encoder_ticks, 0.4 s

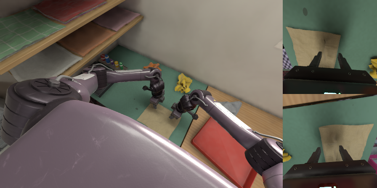R joints 55 10 -88 64 -61 -24 44, 464 20 73, 2 15 -99, -100 1 -2, 61. L joints 41 34 -65 77 -66 -29 25, 464 145 72, 2 -15 -99, 100 0 2, 54. Torso joints 914. Base. Head 35 59. Camera 113 40 809, 41 29 -86, 57 -82 0
2675,2167,1050,2776,1349,1779,2554,61,2514,2431,1303,2922,1297,1716,2334,54,914,0,0,2048,2444,2724

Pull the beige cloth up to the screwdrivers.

2650,2165,1059,2711,1410,1860,2474,84,2503,2413,1312,2843,1336,1800,2256,84,914,0,0,2048,2444,2724
